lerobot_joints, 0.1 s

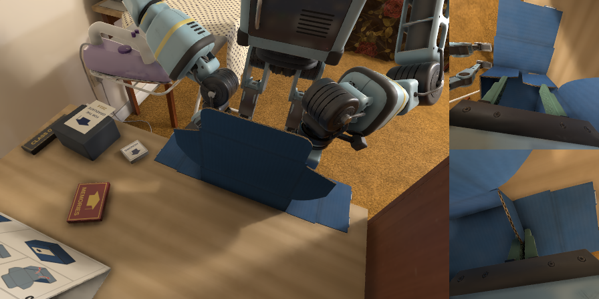R joints 89 21 -120 92 62 -57 91, 452 -107 20, 22 -2 -98, -9 -100 0, 5. L joints 49 15 -45 87 36 -105 129, 469 118 81, 3 1 -100, 100 -9 2, 67. Torso joints 507. Base. Camera 838 43 565, -60 -17 -78, -33 94 4
{"right_j1.pos": 89.0, "right_j2.pos": 20.8, "right_j3.pos": -119.6, "right_j4.pos": 91.7, "right_j5.pos": 61.7, "right_j6.pos": -56.8, "right_j7.pos": 91.0, "right_grip.pos": 4, "left_j1.pos": 49.0, "left_j2.pos": 14.6, "left_j3.pos": -45.1, "left_j4.pos": 87.3, "left_j5.pos": 35.9, "left_j6.pos": -104.9, "left_j7.pos": 128.5, "left_grip.pos": 61, "t1.pos": 507.4, "forward.pos": 0.0, "left.pos": 0.0, "turn_left.pos": 0.0}

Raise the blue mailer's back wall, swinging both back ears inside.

{"right_j1.pos": 88.7, "right_j2.pos": 20.7, "right_j3.pos": -119.6, "right_j4.pos": 91.3, "right_j5.pos": 61.5, "right_j6.pos": -56.6, "right_j7.pos": 90.9, "right_grip.pos": 0, "left_j1.pos": 48.8, "left_j2.pos": 14.2, "left_j3.pos": -45.3, "left_j4.pos": 85.7, "left_j5.pos": 36.1, "left_j6.pos": -104.3, "left_j7.pos": 128.0, "left_grip.pos": 62, "t1.pos": 506.7, "forward.pos": -0.1, "left.pos": -0.1, "turn_left.pos": 0.0}
